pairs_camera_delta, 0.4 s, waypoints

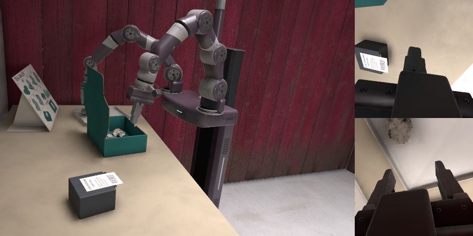R -501 -94 1575, -11 95 30, 90 -3 43, 72. L -165 6 1044, -30 93 20, 82 15 55, 0. Base. Camera 551, 11 -95 -30

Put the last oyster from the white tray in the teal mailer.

R: position x=-40 y=+20 z=+46 rotation rx=-0.7 ry=+9.6 rz=+3.2 | L: rotation rx=-0.2 ry=+0.1 rz=-0.2 grip=+1 | base forward=+0 left=-1 turn_left=+0.0
